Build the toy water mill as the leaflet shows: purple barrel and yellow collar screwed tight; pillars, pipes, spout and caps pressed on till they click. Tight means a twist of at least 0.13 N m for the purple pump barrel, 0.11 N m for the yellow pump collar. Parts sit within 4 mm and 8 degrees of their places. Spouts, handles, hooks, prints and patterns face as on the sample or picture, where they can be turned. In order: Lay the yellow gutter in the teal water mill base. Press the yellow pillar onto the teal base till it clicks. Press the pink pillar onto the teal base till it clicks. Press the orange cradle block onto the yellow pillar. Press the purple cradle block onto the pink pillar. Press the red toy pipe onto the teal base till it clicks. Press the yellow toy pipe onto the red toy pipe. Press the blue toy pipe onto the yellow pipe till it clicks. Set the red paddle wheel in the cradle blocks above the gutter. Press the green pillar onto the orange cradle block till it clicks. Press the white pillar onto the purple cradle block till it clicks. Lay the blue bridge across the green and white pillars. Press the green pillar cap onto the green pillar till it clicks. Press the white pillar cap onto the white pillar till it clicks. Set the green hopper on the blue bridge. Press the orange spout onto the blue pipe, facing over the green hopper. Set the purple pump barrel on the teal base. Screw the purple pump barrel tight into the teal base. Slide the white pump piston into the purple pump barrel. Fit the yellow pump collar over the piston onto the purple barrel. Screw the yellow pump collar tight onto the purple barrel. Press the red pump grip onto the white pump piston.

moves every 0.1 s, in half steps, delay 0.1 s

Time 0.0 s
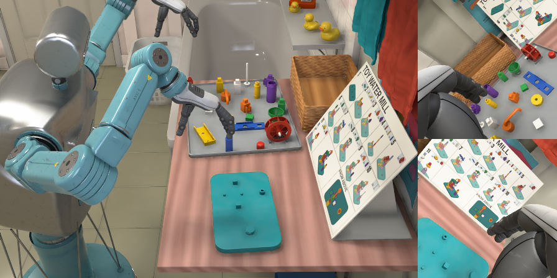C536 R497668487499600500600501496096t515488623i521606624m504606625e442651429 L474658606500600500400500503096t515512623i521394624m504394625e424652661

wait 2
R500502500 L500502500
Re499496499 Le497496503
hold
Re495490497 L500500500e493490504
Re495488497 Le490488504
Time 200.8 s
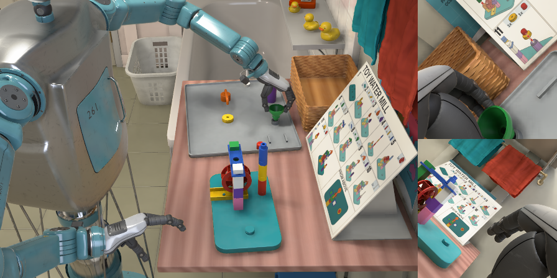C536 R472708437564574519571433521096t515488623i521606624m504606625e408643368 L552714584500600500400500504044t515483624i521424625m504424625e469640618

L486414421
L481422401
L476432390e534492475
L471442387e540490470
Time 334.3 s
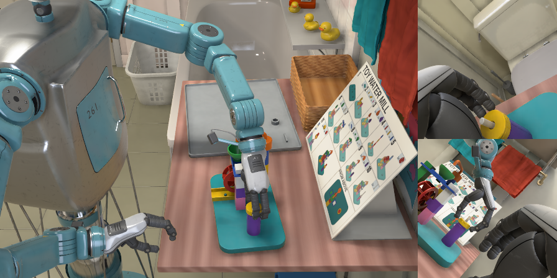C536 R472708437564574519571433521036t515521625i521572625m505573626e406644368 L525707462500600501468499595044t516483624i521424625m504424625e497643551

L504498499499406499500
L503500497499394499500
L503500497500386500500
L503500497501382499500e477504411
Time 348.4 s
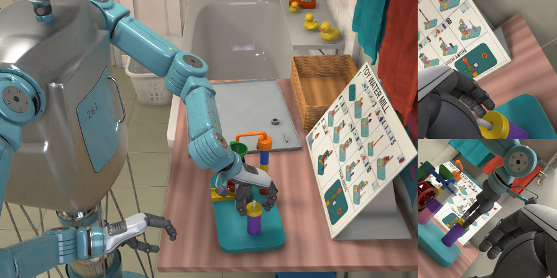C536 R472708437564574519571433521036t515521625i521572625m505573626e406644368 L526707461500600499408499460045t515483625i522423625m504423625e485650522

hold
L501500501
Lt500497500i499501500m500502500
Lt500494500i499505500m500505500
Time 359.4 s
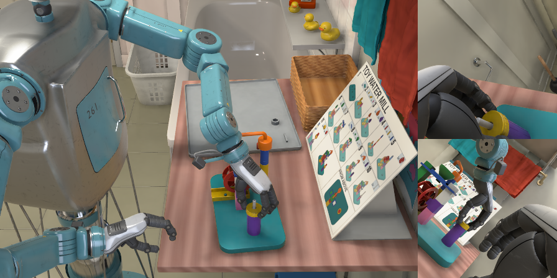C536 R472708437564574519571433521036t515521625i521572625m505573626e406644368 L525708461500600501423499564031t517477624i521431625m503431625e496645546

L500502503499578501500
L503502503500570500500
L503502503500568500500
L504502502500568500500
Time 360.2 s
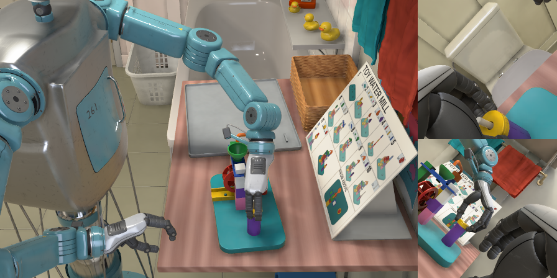C536 R472708437564574519571433521036t515521625i521572625m505573626e406644369 L525708462500600500511500599031t517476624i521431625m503431625e496644546

hold
L503502500
hold
hold
L501500499500498500500t499489497i499507498m501505499
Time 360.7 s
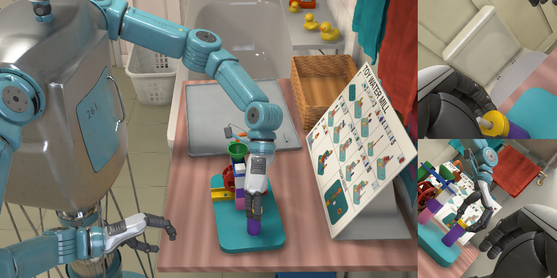C536 R472708437564574519571433521036t515521625i521572625m505573626e406644368 L525708462500600500513500599031t516477624i521431625m503431625e496644545

L501498499t500497500i500502500m500501500
L503498500500496500500t500501500i500499500m500499500
Lt500501500i500498500m500498500
L500498500500494500500t500501500i500498500m500498500
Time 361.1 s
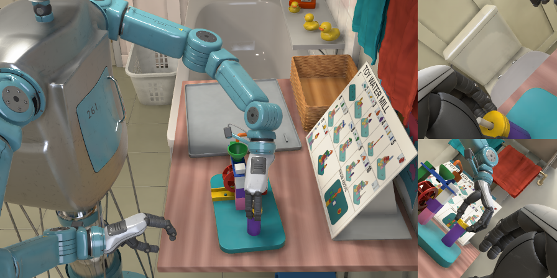C536 R472708437564574519571433521036t515521625i521572625m505573626e406644368 L525708462500600500511500599033t516478625i522430626m504430626e496644546

L500500500500488500500t500502500i500498500m500498500
L501500499501466499500t499505500i500494500m500495500
L500500500501446499500t499504500i500495500
L497500500499434501500e509484525
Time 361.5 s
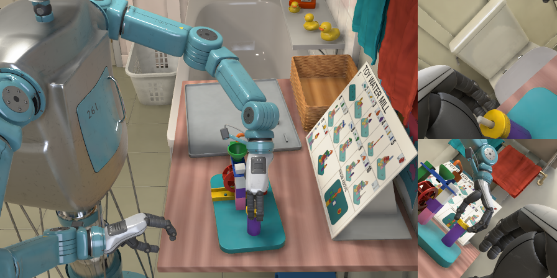C536 R472708437564574519571433521036t515521625i521572625m505573626e406644368 L526708462500600501499499600039t516481625i522427626m504427626e497643548

L496500498499430501500e502500517
L500500497499426501500
L502498496500424500500
L503500497500414500500
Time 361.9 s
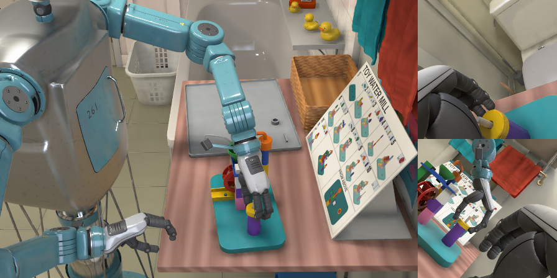C536 R472708437564574519571433521036t515521625i521572625m505573626e406644368 L525708462500600501446499584045t516483625i522423625m504424626e497642551

L503500497500398500500
L504500499499386499500e477524429
L503500500500382497500
L501500499501382499500
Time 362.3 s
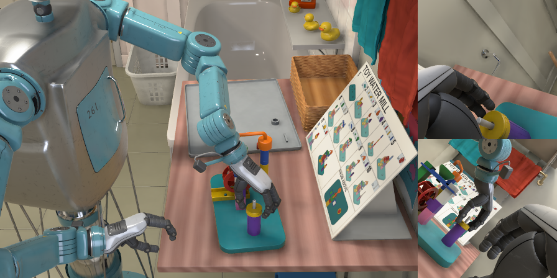C536 R472708437564574519571433521036t515521625i521572625m505573626e406644368 L526708461499600500406499535045t515483625i522423625m504424626e495647542

L501500499501382499500
L499500501501408499500e451496404
L496502504501452501500
hold
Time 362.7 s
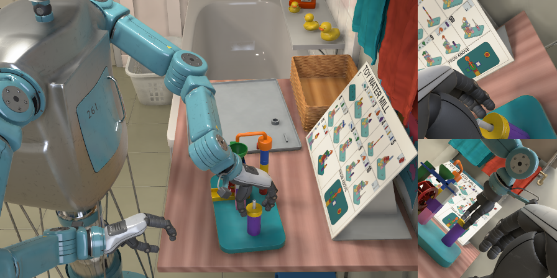C536 R472708437564574519571433521036t515521625i521572625m505573626e406644369 L526707461500600500409500459045t515483625i522423625m504423626e485649521

hold
hold
Lt500495500i500503500m500503500
L501500499501502499500t500493500i500505500m500506500
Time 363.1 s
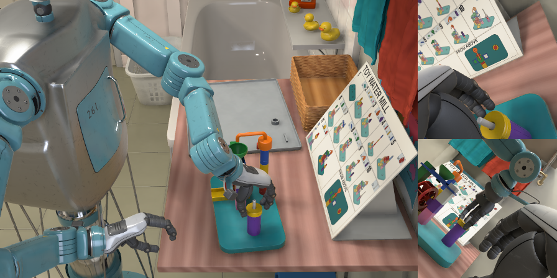C536 R472708437564574519571433521036t515521625i521572625m505573626e406644368 L526708462500600500412500453045t515483625i522423625m504424626e484648520

Li500505500
L500500500500504500500t500498500i500505500m500506500
L500502500500516500500t500500499i500505500m500506500
L501504501500532500500i500505500m500501500
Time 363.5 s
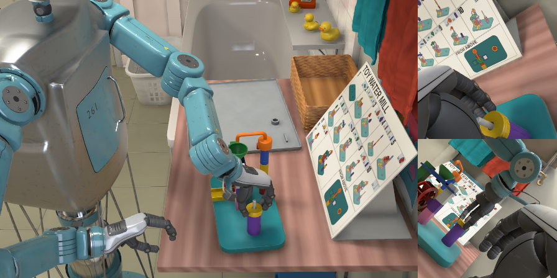C536 R472708437564574519571433521036t515521625i521572625m505573626e406644368 L526708461500600500411500454035t515478625i522429626m504429626e484648520

L500504500499562501500i500503500
L499502499499592501500t500492499i499503499m501503499e546496590
L497502500500606500500t500486498i499506498m501506498
L499502501500610500500t500482497i499509498m500507498
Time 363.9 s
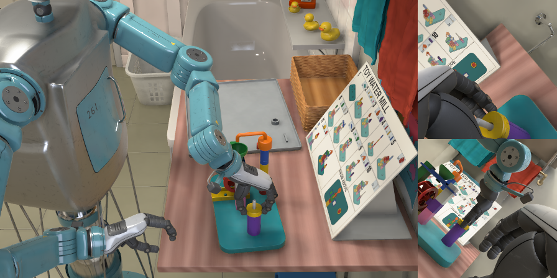C536 R472708437564574519571433521036t515521625i521572625m505573626e406644368 L526708461500600500400500495033t516479624i521432626m504431626e491649532

L499502501501610501500i500510498e528476579
L500502503500606503500
L500502503499594501500i500510497e516470539
L500502503499580501500
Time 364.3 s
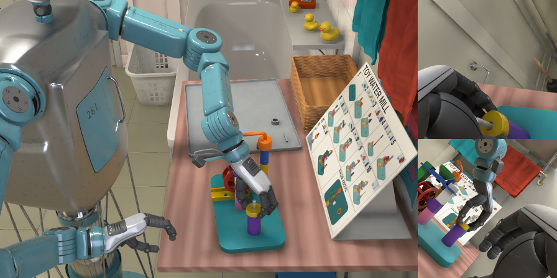C536 R472708437564574519571433521036t515521625i521572625m505573626e406644368 L525708461500600501426499568031t516477624i521432626m503431626e497644548

L501502504500572500500
L503502503500564500500
L503500503500558500500
L501500501499538501500
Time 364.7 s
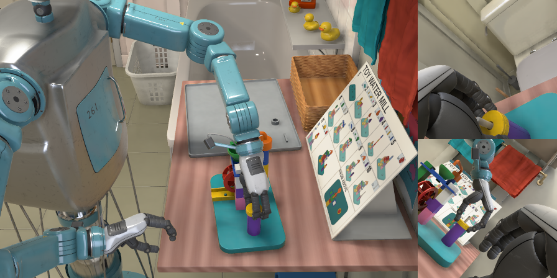C536 R472708437564574519571433521036t515521625i521572625m505573626e406644368 L525708462501600501471500596031t518476624i522431625m503431626e498641551

Lt496486496i499511497
hold
hold
L501500501501514501500
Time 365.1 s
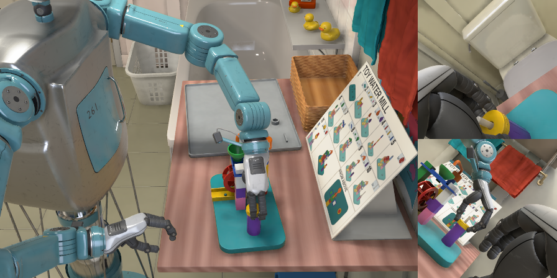C536 R472708437564574519571433521036t515521625i521572625m505573626e406644368 L525708462500600500488500599030t519476624i521431625m503431626e497642550

L501500501501530501500
L501500501500536500500t494486497m501507498
L501500501500536500500
L500500500500524500500
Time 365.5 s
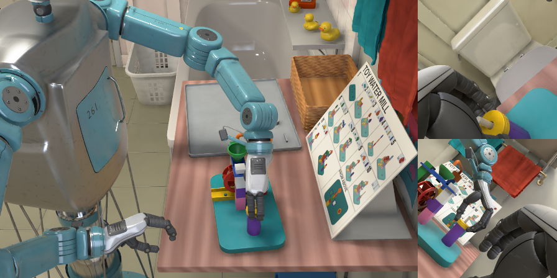C536 R472708437564574519571433521036t515521625i521572625m505573626e406644368 L525708462500600500506500600030t520476624i520430625m503432626e496645546

L499500501t491486496i501512497m501506498
hold
Lt488486496
hold
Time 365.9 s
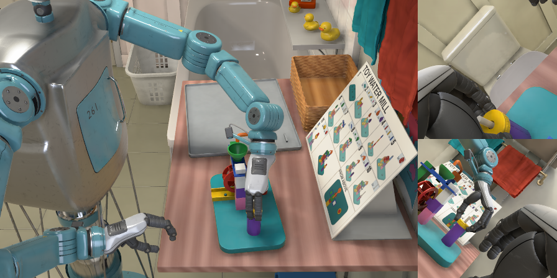C536 R472708437564574519571433521036t515521625i521572625m505573626e406644368 L525708462500600500513500599030t521476624i521430625m503433626e496645545

Lt494493499i500506499m501503499
L501500501501502499500t501500500i499500500m500501500
Lt501501500i499499500m500499500e503492497
L501500501500502500500t500502500i499498500m500499500
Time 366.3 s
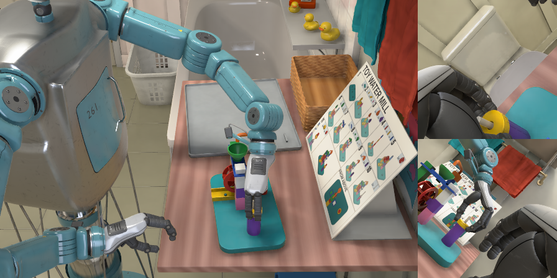C536 R472708437564574519571433521036t515521625i521572625m505573626e406644368 L525708462500600501513499599032t522477624i521429626m503431626e496644545

L500498500t499502500i500498500m500498500
L500496500t499503500i500498500m500498500
L501484501t497505500i500496500m501493499
L507466502500496500500t496503500m501494499
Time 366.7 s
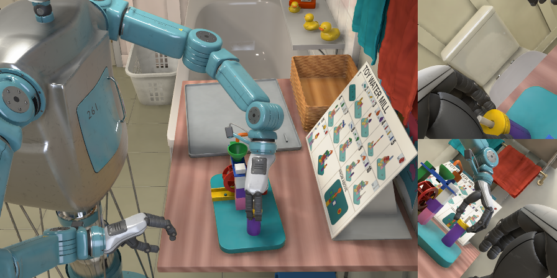C536 R472708437564574519571433521036t515521625i521572625m505573626e406644368 L525708462500600501514499599036t522479624i521427626m503429626e496644545

L530456513500482500500t495502500i500499500m501496500
L561456529500464500500
L580468541499450501500m500501500
L584482551500444500500t499500500e511474533
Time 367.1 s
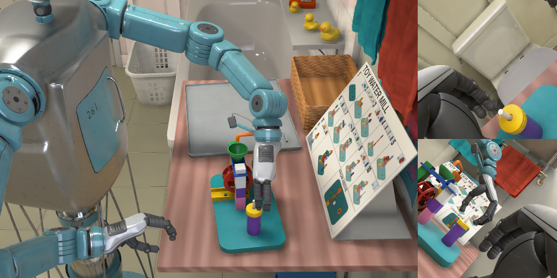C536 R472708437564574519571433521036t515521625i521572625m505573626e406644368 L532700465500600501501499600043t517482624i521424626m504424626e498639548

L575494556500444500500t499500500e508474539
L565498560499444499500
L553504565499444499500
L544508570500444500500
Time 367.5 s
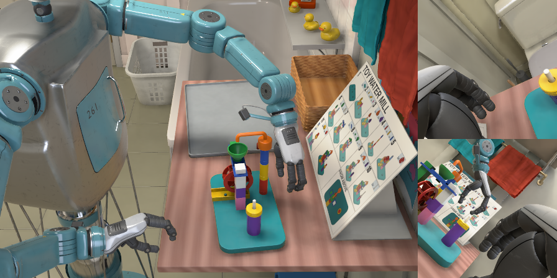C536 R472708437564574519571433521036t515521625i521572625m505573626e406644368 L548697476500600500461500592043t516482624i521425626m504424625e500634557

L534508574500444500500
L527510578500444500500
L517514584500442500500
L505518590500442500500e493492558
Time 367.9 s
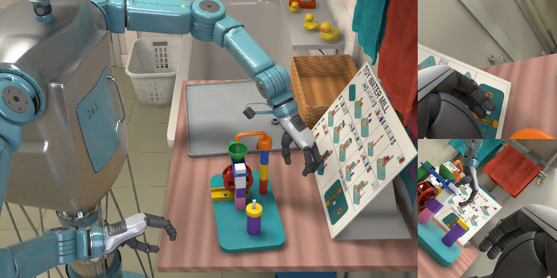C536 R472708437564574519571433521036t515521625i521572625m505573626e406644368 L556700494500600500424500565043t515482624i521425626m504425625e499631570

L495518593500442500500
L488518597500444500500
L477522604500444500500
L467528610500442500500
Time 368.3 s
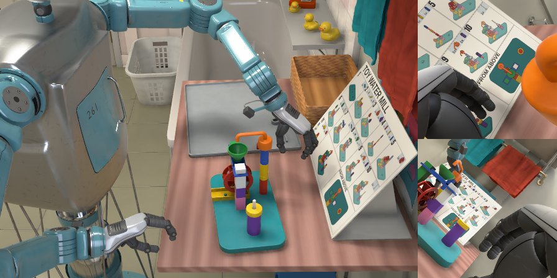C536 R472708437564574519571433521036t515521625i521572625m505573626e406644368 L555703512500600500406500534043t515482624i521425626m504425625e497631581

L458530612500444500500e468510569
L450532612500446500500e467512562
L450534604501450501500e466512558
L453538591500458503500e466516549
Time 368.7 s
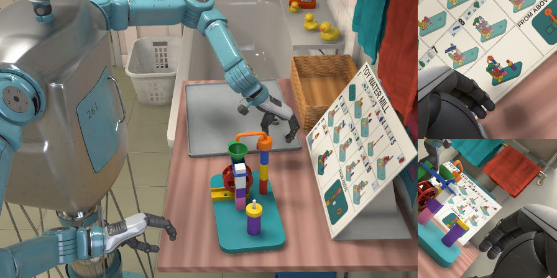C536 R472708437564574519571433521036t515521625i521572625m505573626e406644368 L547709535501600500400501494043t515482624i521425626m504425625e490634595

L461536567501470501500e474514534
L474534542500482500500e483514518
L485526522500490500500
L495512510
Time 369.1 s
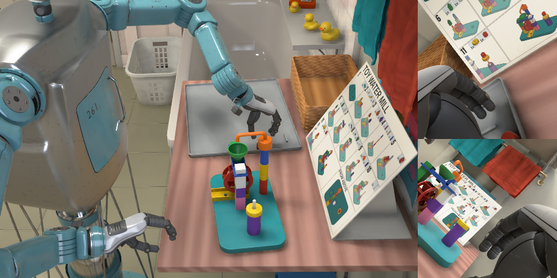C536 R472708437564574519571433521036t515521625i521572625m505573626e406644368 L538717551501600500404500470043t515482624i521425626m504425625e484638603

hold
hold
hold
hold
L499520499t500497500i500504500m500503500
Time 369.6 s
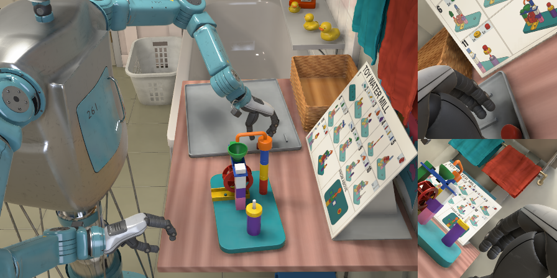C536 R472708437564574519571433521036t515521625i521572625m505573626e406644368 L538718551500600500405500469043t515482624i521425626m504425625e484638603

L499540499t500495500i500506500m500505500
L500546500m500505500
L500536500t500499500i500502500m500501500
L500520500t500494499i500505499m500502499
